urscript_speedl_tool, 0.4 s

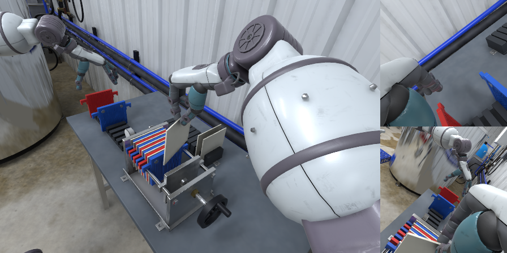R 5 288 429, -13 98 13, -73 -18 66, 0, tips 22 50 153, 25 69 154, 9 55 80. L -372 428 853, 2 100 0, -82 2 -57, 119, tips 21 19 148, 29 -131 153, 6 -137 151. Base. Camera 605, 5 59 80, 100 -9 0

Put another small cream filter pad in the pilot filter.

speedl(in_tool([0.011, -0.003, 0.000, 0.00, 0.00, 0.00]), a=5) # right
rq_move(255) # right
set_thumb([0.003, 0.000, 0.001]) # right
set_index([0.000, 0.000, 0.000]) # right
set_middle([0.000, 0.002, -0.002]) # right
speedl(in_tool([-0.017, 0.002, 0.014, 0.00, 0.00, 0.00]), a=5) # left
rq_move(0) # left
set_thumb([0.000, 0.000, 0.000]) # left
set_index([0.000, 0.000, 0.000]) # left
set_middle([0.000, 0.000, 0.000]) # left
set_base([0.000, 0.000, 0.000])
